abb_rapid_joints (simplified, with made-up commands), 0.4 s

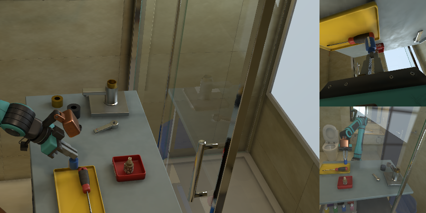R joints 9 -30 132 28 36 -39, 503 -10 960, 72 16 -67, -22 97 0, 9. Base. Camera 644 -1308 2104, 7 81 -58, 99 -2 11
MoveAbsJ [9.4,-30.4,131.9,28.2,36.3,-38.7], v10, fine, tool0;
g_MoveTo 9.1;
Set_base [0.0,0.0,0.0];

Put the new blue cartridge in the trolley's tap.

MoveAbsJ [-10.9,-28.2,126.0,1.8,33.9,-2.4], v300, fine, tool0;
g_MoveTo 0.1;
Set_base [-0.2,-0.1,0.0];
